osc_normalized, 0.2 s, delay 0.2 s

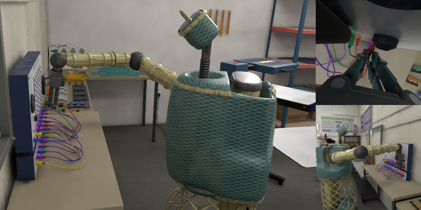R 863 -207 166, 14 7 -99, 41 -91 0, 12. Base. Camera 46 1353 694, 14 -95 -30, -99 -16 5

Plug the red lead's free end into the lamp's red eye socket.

[0.022, 0.009, 0.000, 0.000, 0.000, 0.000, 1.00, 0.000, 0.000, 0.000]
